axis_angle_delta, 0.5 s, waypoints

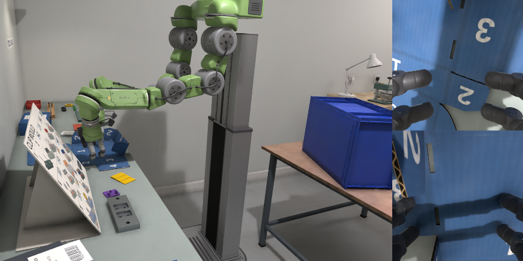R 550 -68 20, 14 2 -99, -8 100 1, 88, tips 18 -51 147, 18 52 147, -18 52 146, -18 -52 147. L 577 147 48, -5 -41 -91, -24 89 -39, 48, tips 18 32 131, 18 -32 131, -18 -32 130, -18 32 131. Base. Camera 683 1350 505, -40 -87 -29, -92 40 5

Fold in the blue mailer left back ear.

right position: -0.2 0.1 -1.2; rotation: -0.89 0.19 -0.41 1.0; gripper: 8.9; thumb: 0.0 0.3 0.1; index: 0.0 0.4 0.1; middle: 0.0 0.0 0.0; ring: 0.0 -0.1 0.1
left position: 0.2 0.4 -0.8; rotation: 0.95 0.32 0.00 2.2; gripper: 4.8; thumb: 0.0 0.0 0.0; index: 0.0 0.0 0.0; middle: 0.0 0.0 0.0; ring: 0.0 0.0 0.0
base: 0.0 -0.1 0.0
